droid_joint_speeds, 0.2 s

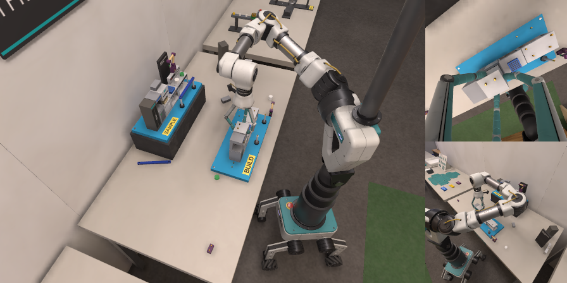R joints 121 58 -101 122 -73 91 58, 390 -176 169, 0 2 -100, -99 -10 0, 49, tips 0 -33 199, 20 13 199, -31 20 199. Torso joints 278. Base. Camera 523 585 1084, 0 -60 -80, -100 5 -3

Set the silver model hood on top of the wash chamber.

[-0.04, 0.00, -0.01, 0.02, -0.04, -0.03, 0.01, 0.80, 0.000, 0.000, 0.000, 0.000, 0.000, 0.000, 0.000, 0.000, 0.000, 0.000, 0.000, 0.000, 0.00]
